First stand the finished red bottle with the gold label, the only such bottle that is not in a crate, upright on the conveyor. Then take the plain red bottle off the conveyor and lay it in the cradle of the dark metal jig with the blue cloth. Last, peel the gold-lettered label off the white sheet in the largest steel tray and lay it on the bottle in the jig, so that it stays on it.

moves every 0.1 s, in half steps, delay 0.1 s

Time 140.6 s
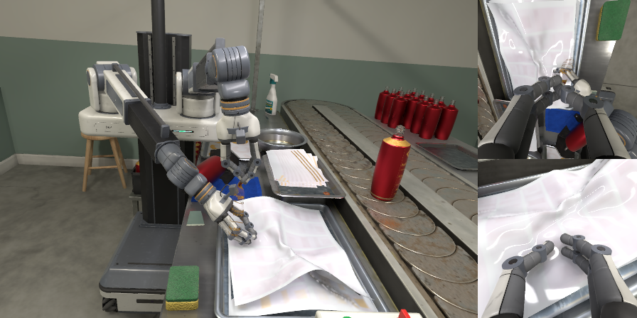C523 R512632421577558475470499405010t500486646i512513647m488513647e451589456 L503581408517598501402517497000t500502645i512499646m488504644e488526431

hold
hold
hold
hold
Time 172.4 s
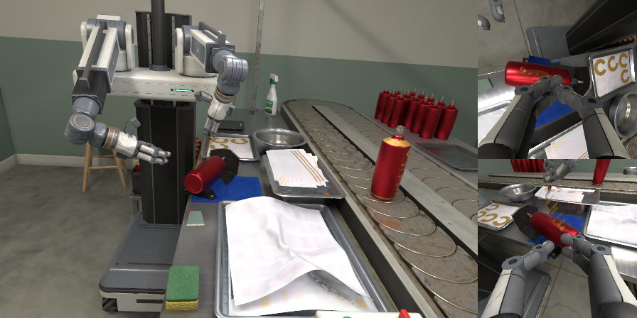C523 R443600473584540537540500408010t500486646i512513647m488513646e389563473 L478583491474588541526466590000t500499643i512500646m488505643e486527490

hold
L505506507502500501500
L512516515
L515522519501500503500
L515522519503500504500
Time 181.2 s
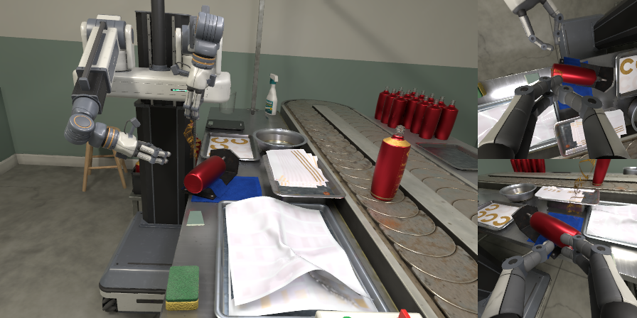C523 R443600473584540537540500408010t500486646i512513647m488513646e389563473 L467564469482597515523489597000t500499643i512500646m488505643e474507484

hold
hold
hold
hold
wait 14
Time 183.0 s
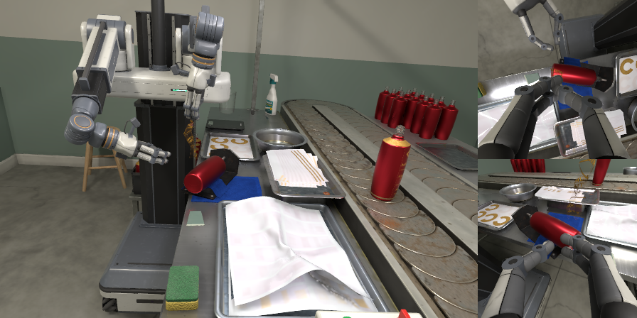C523 R443600473584540537540500408010t500486646i512513647m488513646e389563473 L467564469482597515523489597000t500499643i512500646m488505643e474507484

hold
hold
hold
hold
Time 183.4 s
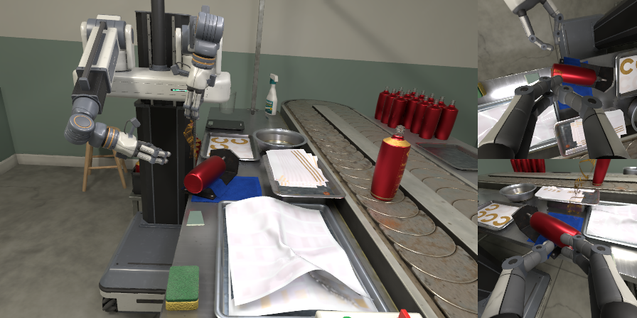C523 R443600473584540537540500408010t500486646i512513647m488513646e389563473 L467564469482597515523489597000t500499643i512500646m488505643e474507484

hold
hold
hold
hold
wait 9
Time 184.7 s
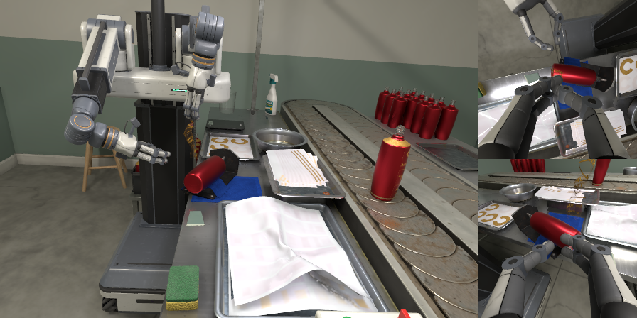C523 R443600473584540537540500408010t500486646i512513647m488513646e389563473 L467564469482597515523489597000t500499643i512500646m488505643e474507484

hold
hold
hold
hold
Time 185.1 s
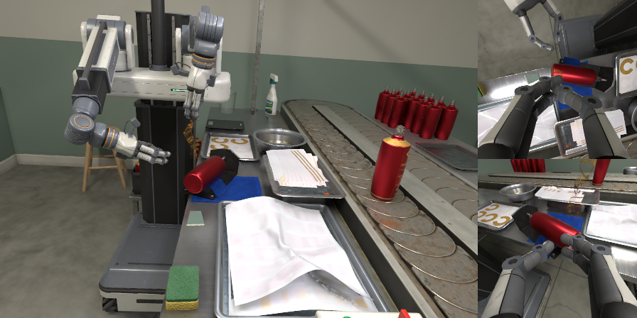C523 R443600473584540537540500408010t500486646i512513647m488513646e389563473 L467564469482597515523489597000t500499643i512500646m488505643e474507484

hold
hold
hold
hold
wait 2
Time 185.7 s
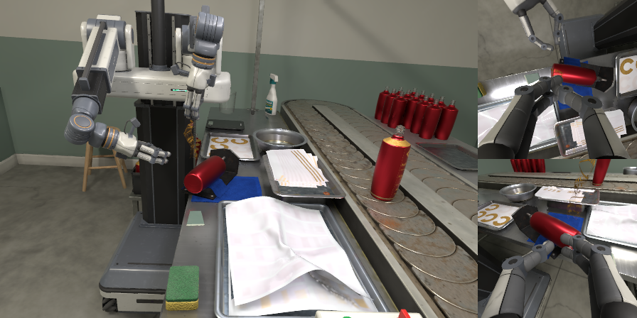C523 R443600473584540537540500408010t500486646i512513647m488513646e389563473 L467564469482597515523489597000t500499643i512500646m488505643e474507484

hold
hold
hold
hold
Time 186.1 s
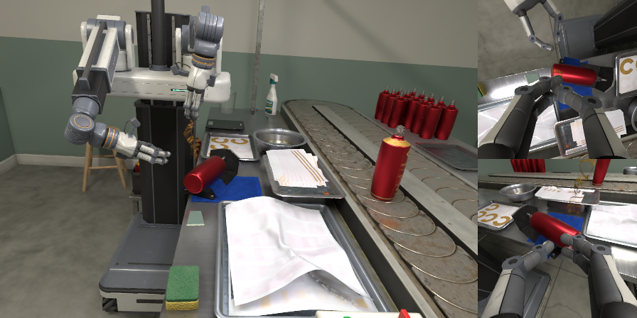C523 R443600473584540537540500408010t500486646i512513647m488513646e389563473 L467564469482597515523489597000t500499643i512500646m488505643e474507484

hold
hold
hold
hold
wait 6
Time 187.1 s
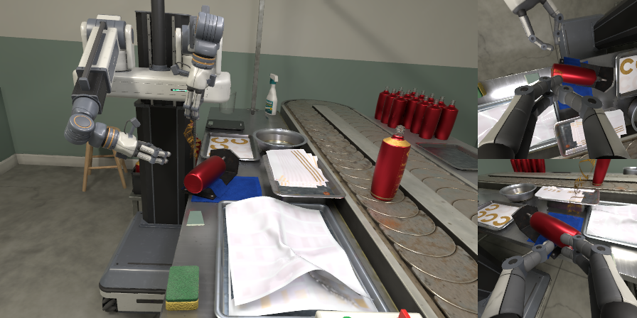C523 R443600473584540537540500408010t500486646i512513647m488513646e389563473 L467564469482597515523489597000t500499643i512500646m488505643e474507484

hold
hold
hold
hold
hold
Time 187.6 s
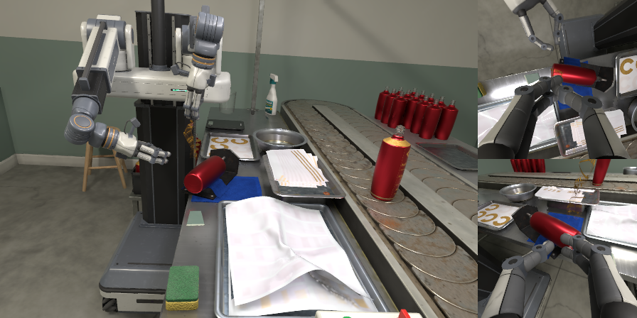C523 R443600473584540537540500408010t500486646i512513647m488513646e389563473 L467564469482597515523489597000t500499643i512500646m488505643e474507484

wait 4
L497512501
L496526498
L495534497
L496532500
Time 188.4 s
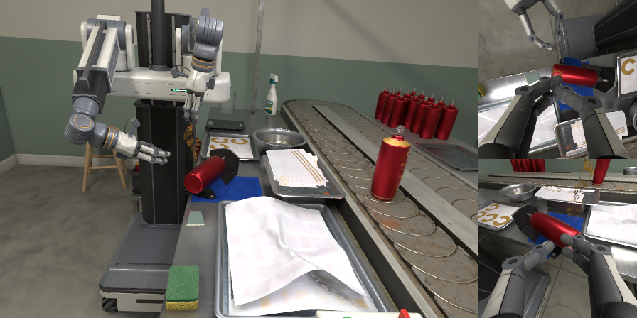C523 R443600473584540537540500408010t500486646i512513647m488513646e389563473 L466568469482597515522489597000t500499643i512500646m488505643e473511484

L502530505
L508526511
L516522517503500499500
L521516520
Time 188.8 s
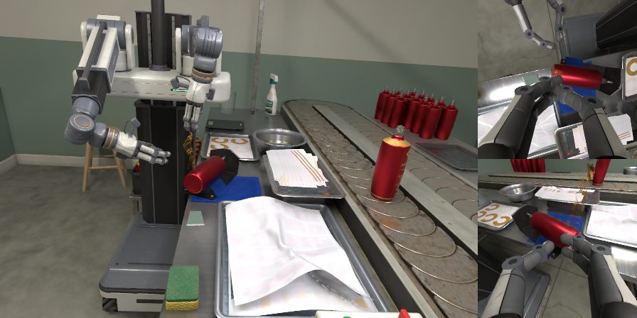C523 R443600473584540537540500408010t500486646i512513647m488513646e389563473 L467575470482597516523488597000t500499643i512500646m488505643e474516485

L525512522502500501500
L526510523504500502500
L527510521506500501500
L527510518
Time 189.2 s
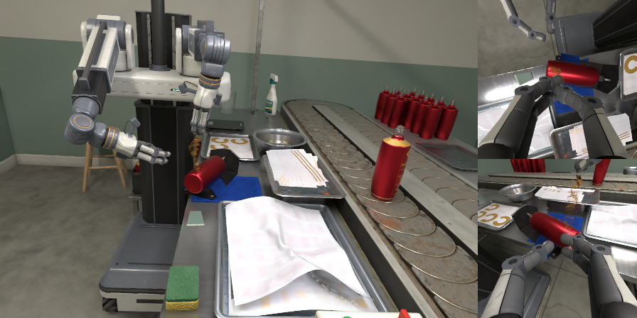C523 R443600473584540537540500408010t500486646i512513647m488513646e389563473 L472578474481597518523486596000t500499643i512500646m488505643e479519487

L527510518504500500500
L527510518504500502500
L527514517504500502500
L527516517
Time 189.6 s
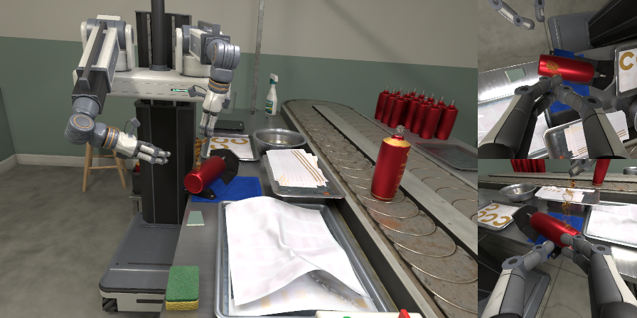C523 R443600473584540537540500408010t500486646i512513647m488513646e389563473 L478580478480596521523483596000t500499643i512500646m488505643e484521489

L526516516
L525516517502500501500
L524514515
L521512511
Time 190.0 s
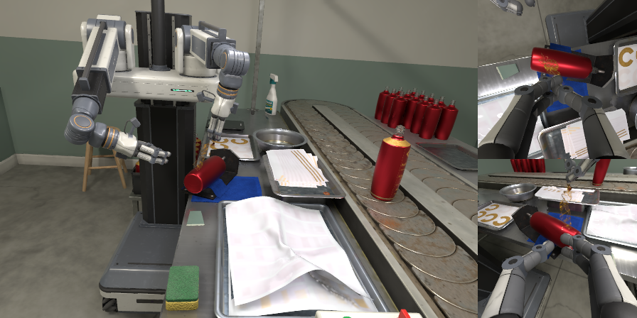C523 R443600473584540537540500408010t500486646i512513647m488513646e389563473 L484584481479595523523482596000t500499643i512500646m488505643e489524491

L513506509
hold
L499498502
hold
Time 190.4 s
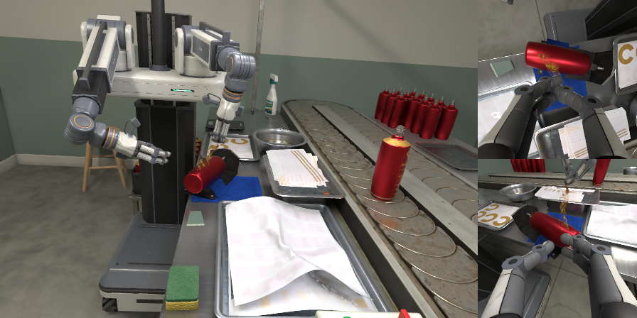C523 R443600473584540537540500408010t500486646i512513647m488513646e389563473 L486586482479595523523482596000t500499643i512500646m488505643e490525492

hold
hold
hold
hold
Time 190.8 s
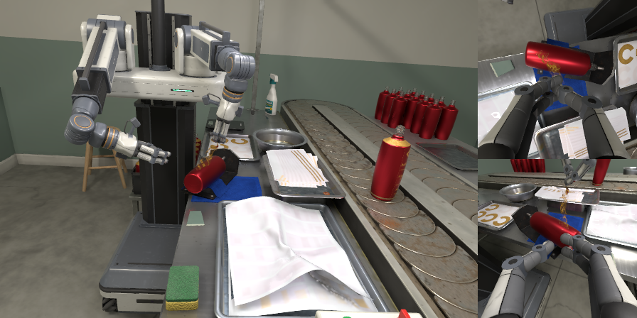C523 R443600473584540537540500408010t500486646i512513647m488513646e389563473 L486586482480595523523482596000t500499643i512500646m488505643e490525492

hold
hold
hold
hold
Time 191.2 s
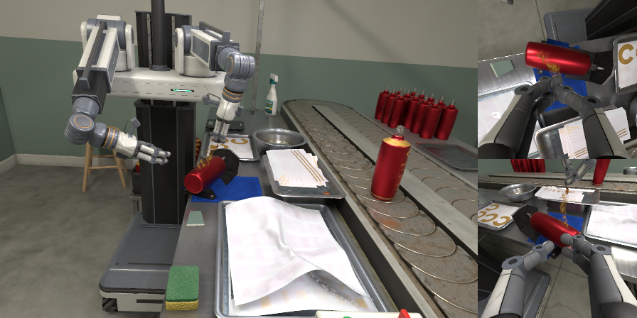C523 R443600473584540537540500408010t500486646i512513647m488513646e389563473 L486586482480595523523482596000t500499643i512500646m488505643e490525492

hold
hold
hold
hold
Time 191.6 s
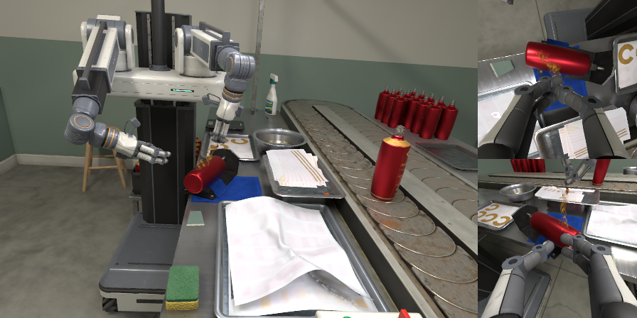C523 R443600473584540537540500408010t500486646i512513647m488513646e389563473 L486586482480595523523482596000t500499643i512500646m488505643e490525491

R520494508496500507500
R544490516493498514500
R559486522492496520500
R564486524491496522500
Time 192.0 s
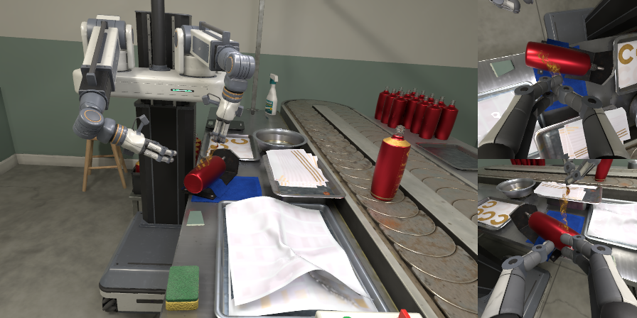C523 R451599476579549537542500409010t500486646i512513647m488513646e397557476 L486586482480595523523482596000t500499643i512500646m488505643e490525491

R562486523490498520500
R557490521492498516500
R549498519494500511500
R542504515497500505500
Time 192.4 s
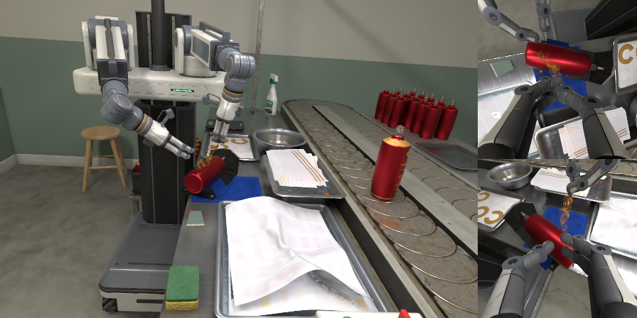C523 R463597480571561535543500410010t500486646i512513647m488513646e410551480 L486586482480595523523482596000t500499643i512500646m488505643e490525491

R534508513
R527510509
R517512507
R509512505
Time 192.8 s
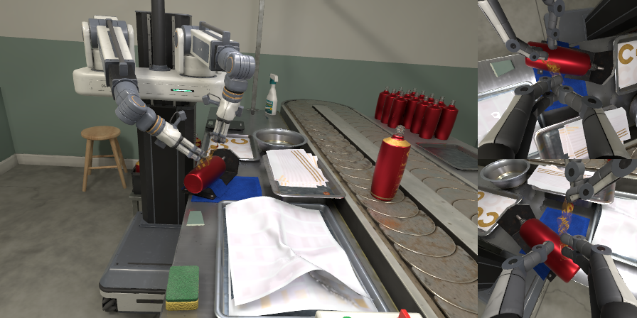C523 R469600482571561535543500410010t500486646i512513647m488513646e416553482 L486586482480595523523482596000t500499643i512500646m488505643e490525492

R503512504
R499512502
R499514502
R499514502
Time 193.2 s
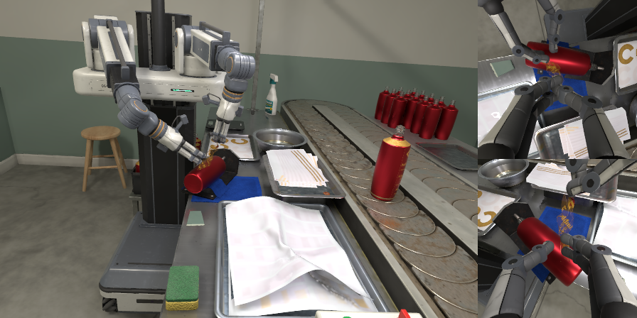C523 R470603482571561535543500410010t500486646i512513647m488513646e416555482 L486586482480595523523482596000t500499643i512500646m488505643e490525492

R499512502
R497512501
hold
hold
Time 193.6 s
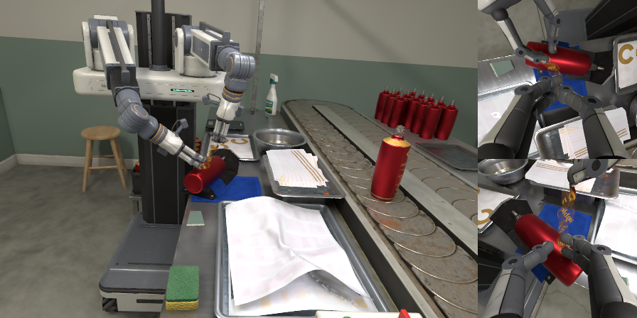C523 R470606482571561535543500410010t500486646i512513647m488513646e416557482 L486586482480595523523482596000t500499643i512500646m488505643e490525492

hold
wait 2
R500502500
R500504500
hold
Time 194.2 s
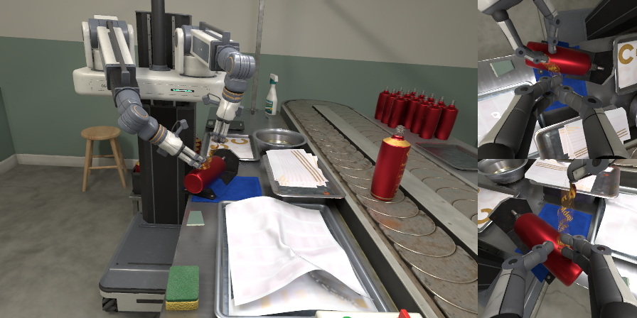C523 R470607482571561535543500410010t500486646i512513647m488513646e416558481 L486586482480595523523482596000t500499643i512500646m488505643e490525492

L501498503
L502504514505500503500
L504510527509500505500
L506512532511500506500
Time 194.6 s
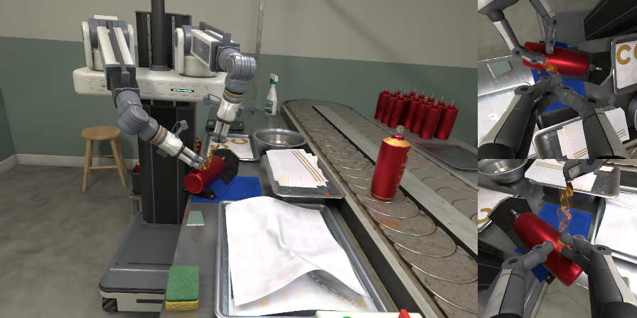C523 R470607482571561534543500410010t500486646i512513647m488513646e416558481 L487587485478594526523480595000t500499643i512500646m488505643e491527492

L505514534511500506500
L503516533511500506500
L501516532511500506500
L499518531511500506500
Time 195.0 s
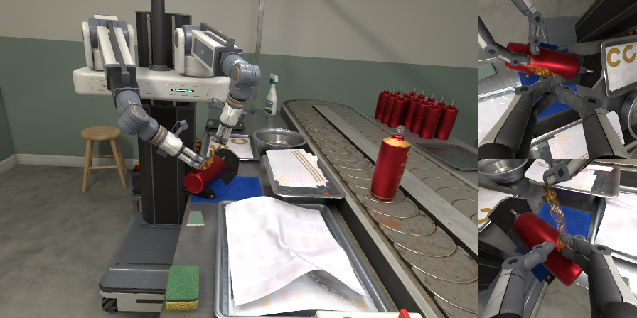C523 R470607482571561534543500410010t500486646i512513647m488513646e416558481 L488591492474591533524473593000t500499643i512500646m488505643e493531494

L498520530511502506500
Rm500500501 L498522530509502505500
L497522528509500505500
L495524527508500506500
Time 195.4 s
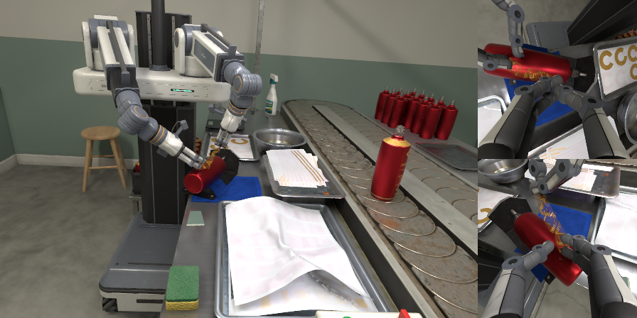C523 R470607482571561534543500410010t500486646i512513647m488513647e416558481 L487595498471587539526468591000t500499643i512500646m488505643e495536496

L495524527508500506500
L495522527507500504500
L495518522507500504500
L497510514
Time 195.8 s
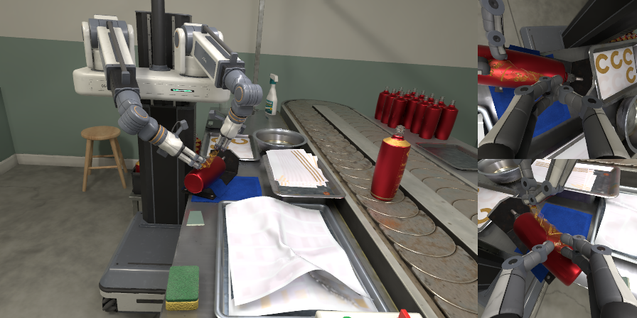C523 R470607482571561534543500410009t500486646i512513647m488512647e416558481 L486600503467584544527464589000t500499643i512500646m488505643e495542498

Rm500501500
hold
hold
hold
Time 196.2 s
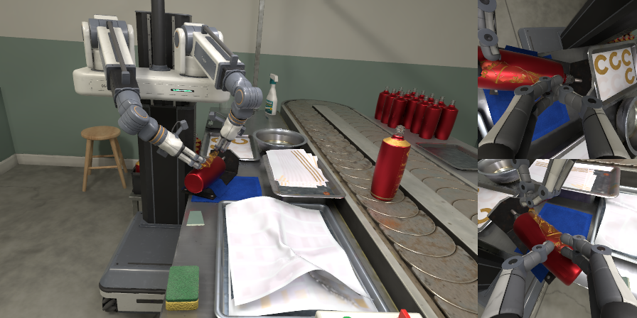C523 R470607482571561534543500410010t500486646i512513647m488513647e416558481 L486601504467583544527464589000t500499643i512500646m488505643e495542498

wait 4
R498500499m500500499 L494504508502500501500
L487512511504500502500
R498500499m500501500 L486518513505500503500
L486518513
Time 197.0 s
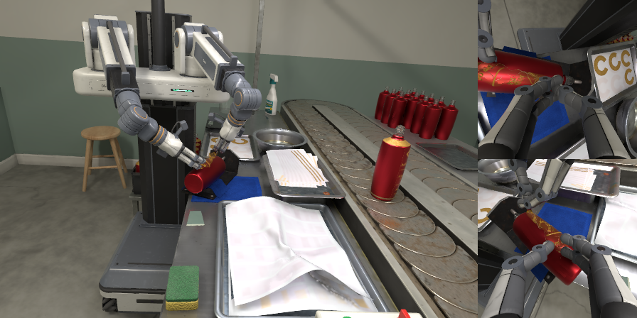C523 R469607482571561534543500410009t500486646i512513647m488512646e416558481 L485602505467583545528463589000t500499643i512500646m488505643e495544498

L487518511502500501500
L490518511503500499500
Rm500502501 L495512506
hold
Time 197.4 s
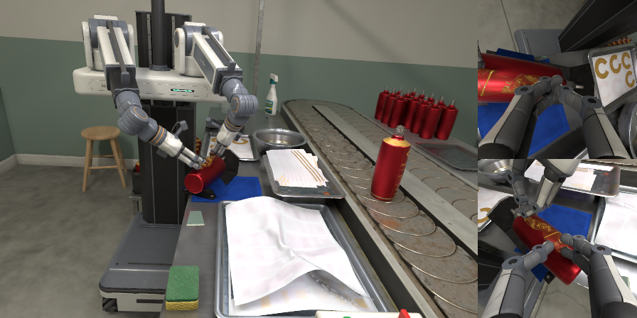C523 R469607482571561534543500410009t500486646i512513647m488512646e416558481 L482607507466581548528460587000t500499643i512500646m488505643e493548499

L499498502
hold
Rm500502501 Lt500477483i500522486m500515490
Lt500487490i500512492m500506495
Lt500507499i500493498m500488501
Lt500521502i500481500m500477503
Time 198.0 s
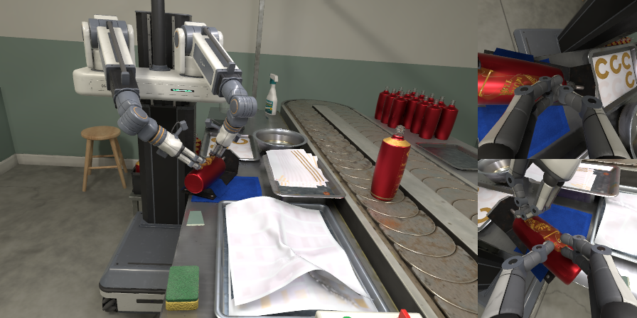C523 R469607481571561534543500410010t500486646i512513647m488513646e416558481 L482607507466581548528460587000t500499642i512500646m488504643e493548499

Rm500502501 Lt500525504i500477502m500480503
Lt500530506i500473504m500478505
Lt500533508i500469506m500484503
Lt500536508i500463507m500487502
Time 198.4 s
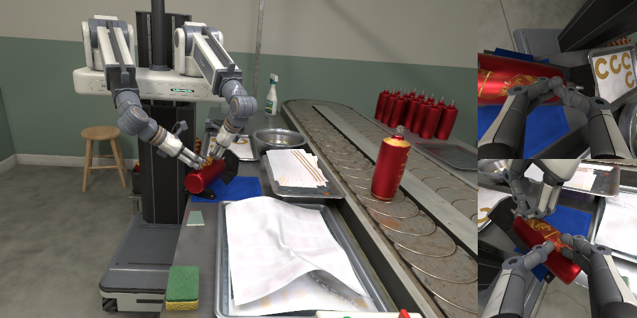C523 R469607481571561534543500410010t500486646i512513647m488513647e416558481 L482607507466581548528460587000t500503637i512500639m488486645e493548499

Lt500540509i500458508m500487503
Lt500542509i500454508m500487503
Lt500501501i500473502m500488503
Lt500485499m500488503
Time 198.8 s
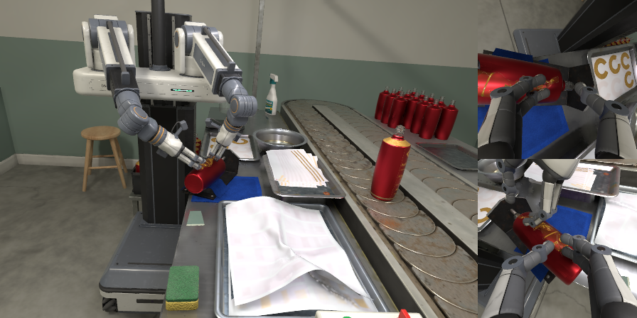C523 R469607482571561534543500410010t500486646i512513647m488514647e416558481 L483607508466581548528460587049t500543647i512472646m488480645e493548499

Rm500499500 Lt500482499i500483502
Li500487502
Li500490502m500489504
Rm500498499 Li500492502m500488504
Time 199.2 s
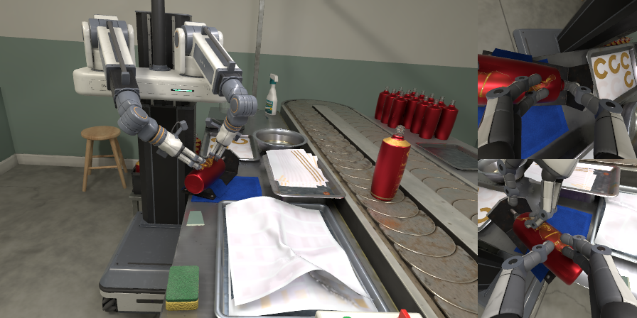C523 R469607482571561534543500410010t500486646i512513647m488514647e416558481 L483606508466581548528460587034t500524646i512467647m488479645e493548499

Li500494502
Li500496502
Li500498501m500487504
Li500499501
Li500501501m500486504
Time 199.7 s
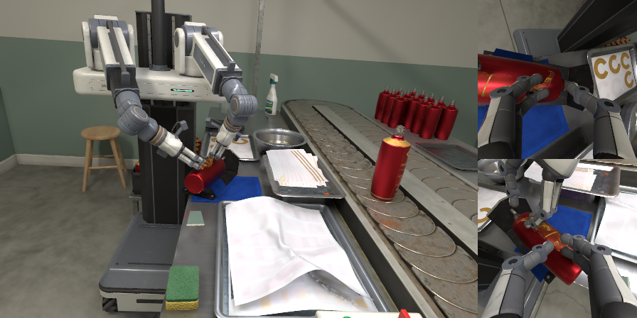C523 R469607482571561534543500410010t500486646i512513647m488514647e416558481 L483606508466581548528460587032t500524646i512469648m488480646e493547499

Rm500498500 Li500502500
Rm500499500 Li500503500m500484504
Li500504499
Li500505499m500483504
Li500505499m500482504
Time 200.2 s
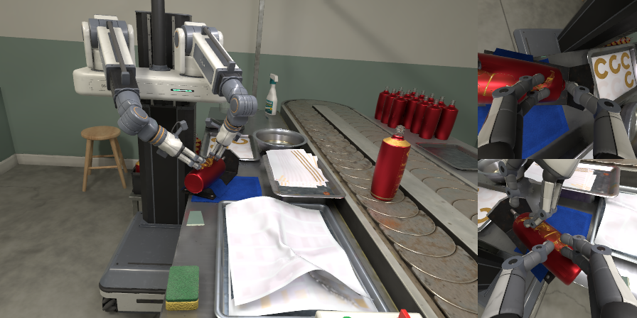C523 R469607482571561534543500410010t500486646i512513647m488513647e416558481 L483606508466581548528460587029t500524646i512473648m488481646e493547499

Li500504499
Li500504499m500481504
Li500503499m500480503
Li500501499
Lm500480503
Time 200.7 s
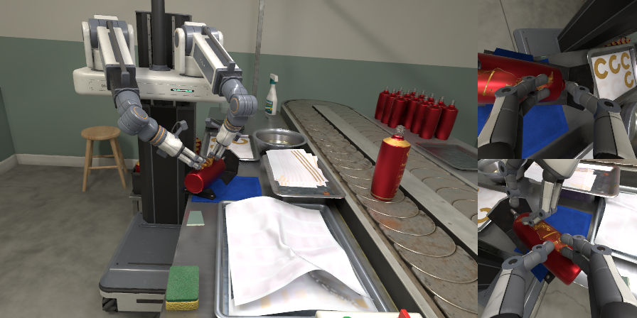C523 R469607482571561534543500410010t500486646i512513647m488513647e416558481 L483606508466581548528460587027t500524646i512478647m488480646e493547499

Lm500479503
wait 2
Lm500479504
Rm500500499
hold
Lm500479504
R500502500
R500504500 L496502498m500478504
L496494498
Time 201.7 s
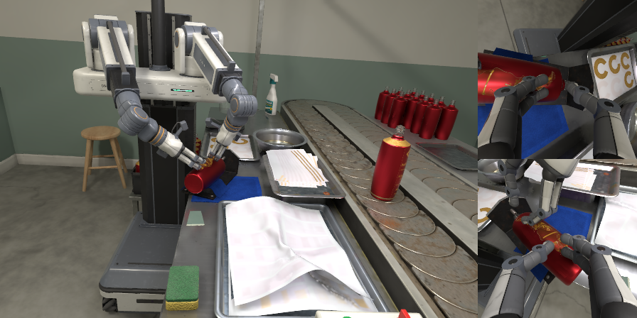C523 R470607482571561534543500410010t500486646i512513647m488513646e416559481 L483606508467581548528460588028t500524646i512478646m488478646e493547499

Rm500500501 L497486496501500503500
L500480496
R499502502 L504476493m500486502
L510466485498502499500m500493501
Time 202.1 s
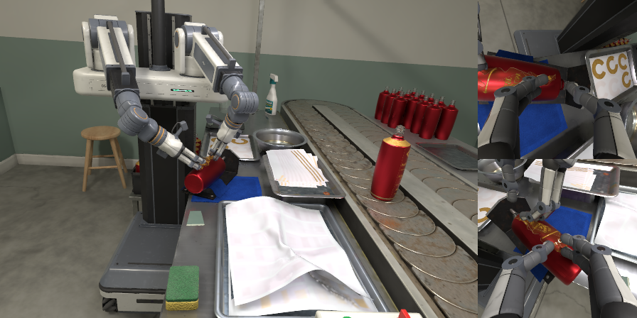C523 R469607481571561534543500410009t500486646i512513647m488513646e416559481 L483602506466581548528460587037t500524646i512478646m488460650e494544498

Rm500500501 L516456479495500497500m500511498
R499502502 L516458479493500496500m500517497
L514466482495500497500m500516497
Rm500501501 L507480490
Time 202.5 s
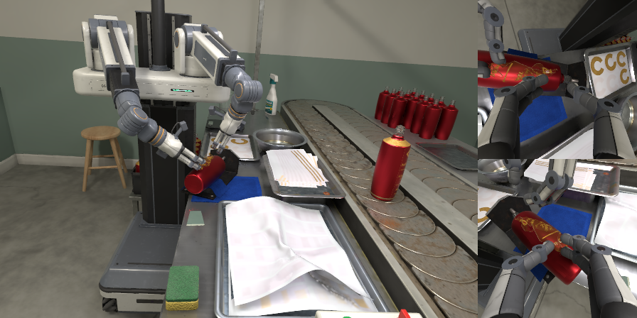C523 R469607481571561534543500410009t500486646i512513647m488512646e416559481 L486594502468583544527463589030t500524646i512478646m488474648e495537496

hold
hold
Rm500501501
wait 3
R499492502
R497482501
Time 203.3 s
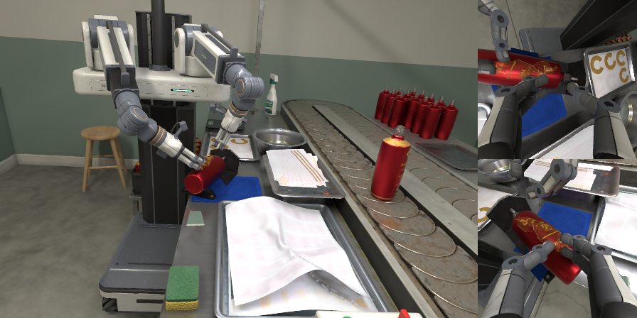C523 R469607481571561534543500410010t500486646i512513647m488513647e416558481 L487594502468584544527463589028t500524646i512478646m488478647e496537496

R494476499
R487476495 Lt500496500i500503501m500504500
R472476490501500498500m500499499 L497500501499508502500t500495499i500502500m500504499
R456476484502500496500 L495502502498518504500t500486495i500509497m500511496
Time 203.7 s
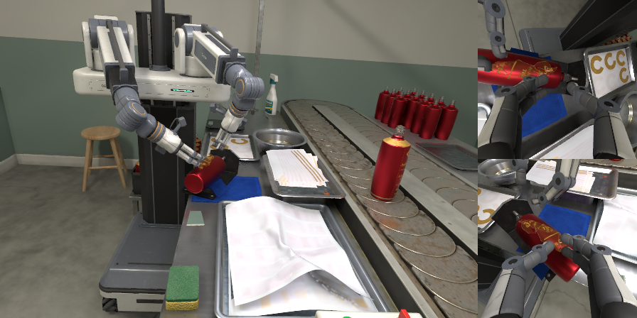C523 R467603481571561535543500410010t500486646i512513647m488514647e413555480 L487594502468584545528463589025t500522646i512479647m488479647e495537496

R442482481503502490500 L490502502497528505500t500496499i500503499m500503499
R433488481507502483500 L487504502496534507500t500492497i500507498m500507498
R427496480511502479500 L486504502497538510500t500506503i500498502m500497502
R430500479512504477500 L486504502497540510500
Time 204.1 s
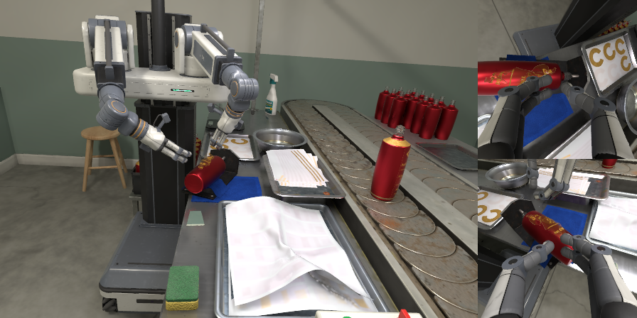C523 R455599477577553536542500409009t500486646i512513647m488513646e399557476 L485595502474583549548467581009t500513643i512486645m488486645e491538494

R441500483508504480500 L487504500498540508500
R456500489506502485500 L487504502500538509500
R476500494 L487502502501538512500m500499500
L488502501501538512500
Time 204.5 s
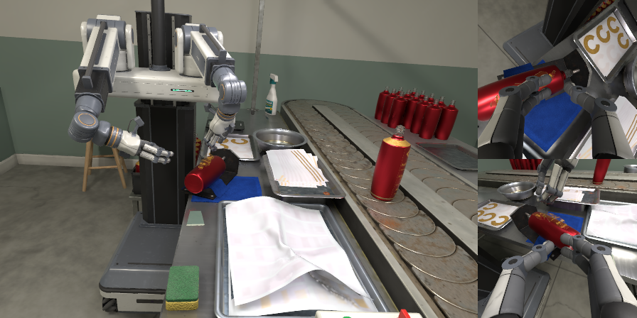C523 R444600473584540536540500408009t500486646i512513647m488513646e389563473 L482596502483582555571472564019t500519646i512483647m488483646e485539491

L488504501501538512500
L488504501502538510500
L488502501502538510500
L490500502501538512500
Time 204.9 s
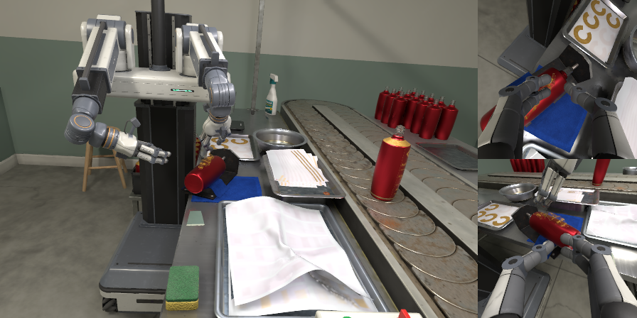C523 R444600473584540537540500408009t500486646i512513647m488513646e389563473 L480597502493580559588478541020t500519646i512482647m488482646e478541489

L490502502502538513500
L488502501505538512500
L488502501505538512500
L488500501505538512500
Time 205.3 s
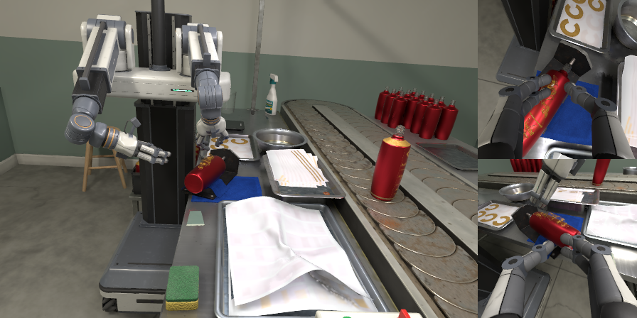C523 R444600473584541537540500408009t500486646i512513647m488513646e389563473 L478598502503578562598486514020t500519646i512482647m488482646e472542488

L488500501505538512500
L488502501507536513500
L491502500507536513500
L491500500508536511500
